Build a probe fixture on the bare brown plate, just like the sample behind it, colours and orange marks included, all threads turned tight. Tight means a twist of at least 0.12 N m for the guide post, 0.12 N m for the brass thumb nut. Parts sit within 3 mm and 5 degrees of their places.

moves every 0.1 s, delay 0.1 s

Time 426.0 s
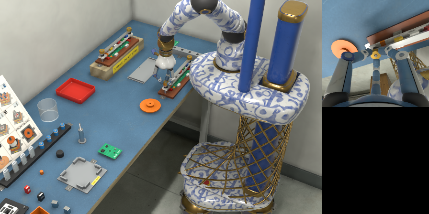C540 R504800651499600500600501494020t500483646i517506646m486513646e538680605

R501500501500531499500
R501500501500521500500i485503495m508483493
R501500500500512500500i485505495m508480493
Ri485506495m507479492
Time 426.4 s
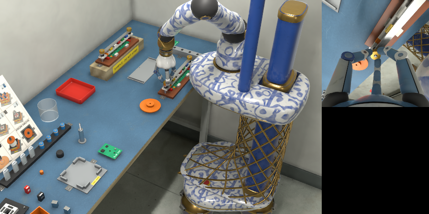C540 R504801651499600500589500454020t500483646i516504645m487515647e538682603

R500500500
hold
Ri487503495m509482492
Rt500504498i494501498m505493497
Rt500499500i500499500m500500501
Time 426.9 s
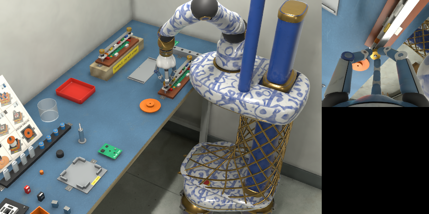C540 R504801651500600499588500453021t500483646i517504646m487515647e538682603

Ri501501500m499500500
Rt500498500i501502500m498500500
Rt500498500i501503500m497500500
Rt500497500i502503500m496501500
Rt500495500i504505500m494500499
Rt500495500i503505500m495498499
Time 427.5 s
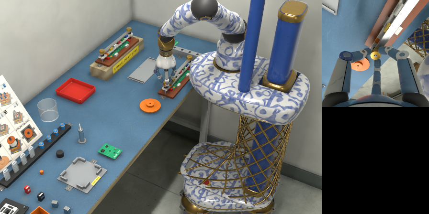C540 R504801651500600499588500453027t500479646i519507646m483516647e538682603

Ri502504501m496497500
Ri501503501
hold
hold
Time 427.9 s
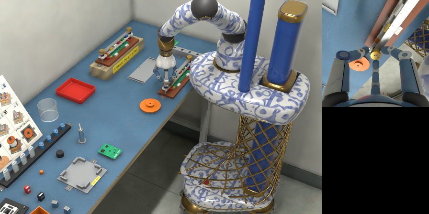C540 R504801651500600499588500453034t500475646i522512647m478514647e538682603

R500500500500493500500m500499500e500502498
R500500500500481500500
R500500500500469500500
R500500500500460500500
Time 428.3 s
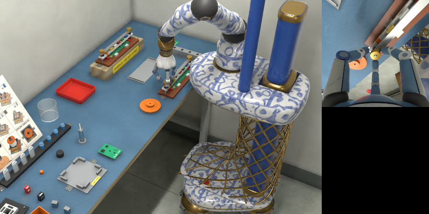C540 R504801651500600500597500476034t500475646i522512647m478513647e538681604

R500500500500455500500
R500499500500455501500e500490512
R500499500500459501500
R500500500500465500500
